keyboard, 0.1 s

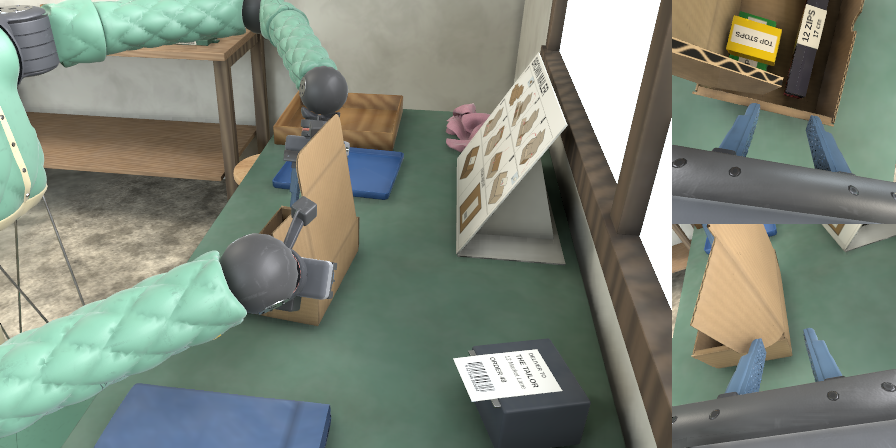R -41 524 752, 23 56 79, 96 -1 -27, 43. L -51 571 1050, -12 90 -43, -96 0 27, 53. Base. Camera 650, 0 51 86, 100 1 0

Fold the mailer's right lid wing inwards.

R> d2 r1 w8 j2 z3
